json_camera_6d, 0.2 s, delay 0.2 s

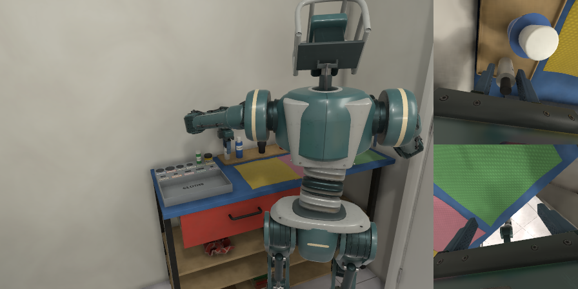R 707 -6 1452, 6 93 37, 96 4 -27, 110. L 56 30 1596, 7 93 37, 31 33 -89, 40. Base. Camera 685, -6 -93 -37
{"right": {"position": [0.707, -0.006, 1.452], "rotation": [0.265, -0.377, 0.887, 0.962, 0.043, -0.270], "gripper": 0.110}, "left": {"position": [0.056, 0.030, 1.596], "rotation": [0.949, -0.172, 0.264, 0.308, 0.331, -0.892], "gripper": 0.040}, "base": [0.000, 0.000, 0.000]}

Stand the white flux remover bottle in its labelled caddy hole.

{"right": {"position": [0.708, -0.006, 1.451], "rotation": [0.265, -0.377, 0.888, 0.962, 0.043, -0.270], "gripper": 0.110}, "left": {"position": [0.056, 0.030, 1.596], "rotation": [0.949, -0.172, 0.265, 0.309, 0.331, -0.892], "gripper": 0.034}, "base": [0.000, 0.000, 0.000]}
